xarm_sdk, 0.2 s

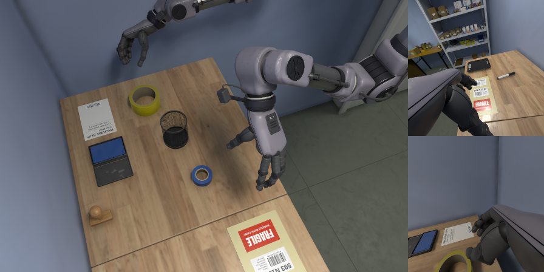R 663 -236 140, 37 57 -74, 86 -51 4, 33, tips 15 22 125, 23 71 126, 5 71 125, -13 71 122, -33 72 109. L 509 283 252, 35 4 -94, 26 -96 6, 96, tips 15 12 123, 26 -105 124, 5 -106 125, -16 -106 122, -40 -102 103. Camera 719 578 925, -18 -50 -85, -94 35 -1
right.set_servo_cartesian([663.0, -236.4, 140.4, 177.1, -42.4, 61.5])
right.set_gripper_position(295)
right.move_thumb(15.2, 22.4, 124.8)
right.move_index(22.6, 70.6, 125.8)
right.move_middle(5.0, 70.8, 125.1)
right.move_ring(-12.9, 71.4, 121.8)
right.move_little(-33.2, 71.7, 109.4)
left.set_servo_cartesian([509.5, 283.4, 252.0, 176.6, -20.2, 16.2])
left.set_gripper_position(850)
left.move_thumb(15.0, 12.0, 123.1)
left.move_index(25.9, -105.4, 124.4)
left.move_middle(5.0, -106.2, 125.3)
left.move_ring(-16.1, -106.4, 121.6)
left.move_little(-39.7, -102.0, 103.2)

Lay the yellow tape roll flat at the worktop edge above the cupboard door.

right.set_servo_cartesian([662.0, -236.0, 116.4, 177.1, -42.4, 61.5])
right.set_gripper_position(296)
right.move_thumb(15.3, 22.5, 124.8)
right.move_index(22.2, 70.9, 125.9)
right.move_middle(5.0, 71.4, 125.3)
right.move_ring(-13.1, 71.4, 121.8)
right.move_little(-32.8, 72.0, 109.4)
left.set_servo_cartesian([509.4, 283.4, 228.0, 176.6, -20.2, 16.1])
